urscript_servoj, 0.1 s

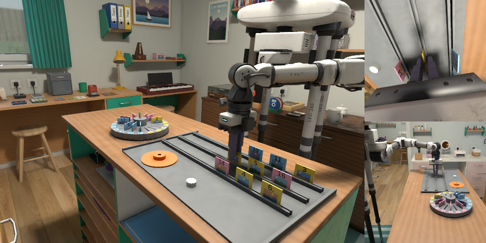R joints -65 98 90 113 83 87 56, 691 68 54, 1 0 -100, -97 24 -1, 14. Torso joints 625. Base. Camera 1288 346 336, -74 -60 -29, -63 77 2
servoj([-1.1411, 1.7022, 1.5739, 1.9737, 1.4568, 1.5122, 0.9792])
rq_move(223)
set_torso([0.625])
set_base([0.000, 0.000, 0.0000])

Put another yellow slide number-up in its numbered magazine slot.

servoj([-1.1406, 1.7012, 1.5750, 1.9736, 1.4580, 1.5112, 0.9787])
